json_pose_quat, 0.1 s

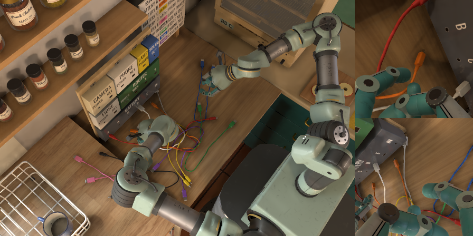R 521 -210 169, 58 27 -77, -69 -33 -64, 31, tips 0 28 103, 18 10 147, -18 11 147. L 606 69 58, 54 3 -84, 84 5 54, 21, tips 0 -28 102, 12 -7 147, -12 -7 147. Base. Camera 148 435 1333, 27 -36 -89, -77 -64 2
{"right": {"position": [0.521, -0.210, 0.169], "rotation": [0.287, -0.795, 0.503, -0.182], "gripper": 0.031, "thumb": [0.000, 0.028, 0.103], "index": [0.018, 0.010, 0.147], "middle": [-0.018, 0.011, 0.147]}, "left": {"position": [0.606, 0.069, 0.058], "rotation": [0.193, 0.660, 0.697, 0.204], "gripper": 0.021, "thumb": [0.000, -0.028, 0.102], "index": [0.012, -0.007, 0.147], "middle": [-0.012, -0.007, 0.147]}, "base": [0.000, 0.000, 0.000]}

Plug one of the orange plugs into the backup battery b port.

{"right": {"position": [0.521, -0.209, 0.169], "thumb": [0.000, 0.028, 0.102], "index": [0.018, 0.010, 0.146], "middle": [-0.017, 0.011, 0.147]}, "left": {"position": [0.615, 0.064, 0.058], "rotation": [0.132, 0.615, 0.760, 0.166], "gripper": 0.020, "thumb": [0.000, -0.027, 0.101]}}
